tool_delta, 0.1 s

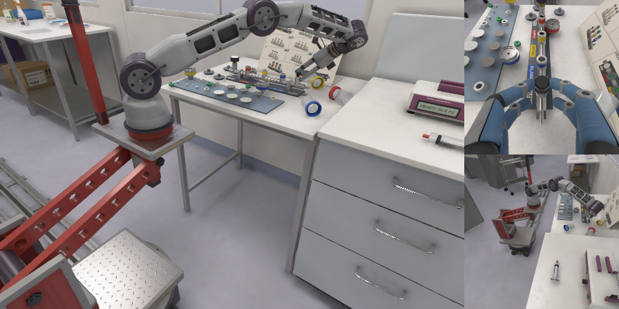R 304 364 1189, -57 70 43, 58 -2 81, 19, tips 19 -17 146, 18 19 148, -18 27 147, -18 -27 146. Base. Camera 1316, 0 55 83, 100 0 0

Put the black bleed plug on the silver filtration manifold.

R494500506500500500485t500506498i500493498m500500500r500500500 B500500500
